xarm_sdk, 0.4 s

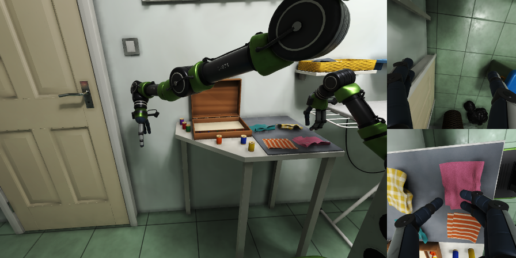R 447 -113 866, 8 0 -100, -100 0 -8, 30, tips 0 -24 146, 12 23 146, -12 23 147. L 529 682 818, 0 0 -100, -100 0 0, 126, tips 0 75 145, 12 -74 147, -12 -74 147. Base. Camera -313 480 1200, 92 -5 -39, -7 -100 -4
right.set_servo_cartesian([446.9, -113.2, 865.7, -175.3, 0.0, -89.9])
right.set_gripper_position(199)
right.move_thumb(0.0, -23.7, 145.6)
right.move_index(11.5, 23.0, 146.4)
right.move_middle(-11.5, 22.9, 146.9)
left.set_servo_cartesian([528.8, 682.1, 818.2, 179.8, -0.1, -90.0])
left.set_gripper_position(850)
left.move_thumb(0.0, 75.2, 145.4)
left.move_index(11.5, -74.1, 146.5)
left.move_middle(-11.5, -74.1, 146.5)
base.move(0.0, 0.0, 0.0)

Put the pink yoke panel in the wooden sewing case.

right.set_servo_cartesian([432.6, -113.1, 858.7, -177.8, 0.3, -89.9])
right.set_gripper_position(198)
right.move_thumb(0.0, -24.0, 145.7)
right.move_index(11.5, 23.2, 146.4)
right.move_middle(-11.5, 22.5, 147.0)
left.set_servo_cartesian([528.7, 682.1, 818.3, 179.8, -0.2, -90.0])
base.move(-0.1, 0.0, 0.0)
